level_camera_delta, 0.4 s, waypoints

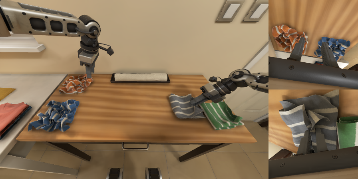R 328 422 309, -55 83 1, 83 55 0, 14. L -224 288 399, -29 96 -1, 0 -1 -100, 40. Base. Head 0 46. Camera 1259, 0 72 70, 100 0 0

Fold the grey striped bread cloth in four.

R505500499500500500511 L500500500
